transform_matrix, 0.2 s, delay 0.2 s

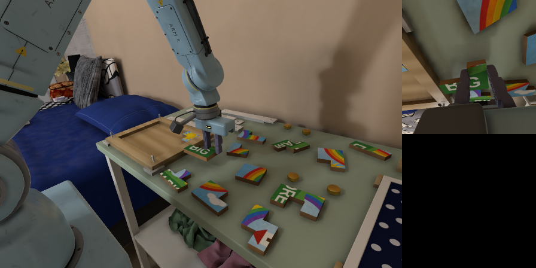R 497 11 49, 0 0 -100, 3 -100 0, 28. Base. Camera 119 -381 341, 60 67 -42, 71 -70 -10
matrix: 1.000 0.030 -0.001 0.497 0.030 -1.000 -0.004 0.011 -0.001 0.004 -1.000 0.049; gripper: 0.028
base: 0.000 0.000 0.000

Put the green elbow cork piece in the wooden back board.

matrix: 1.000 0.015 0.001 0.467 0.015 -1.000 -0.004 0.079 0.001 0.004 -1.000 0.087; gripper: 0.020
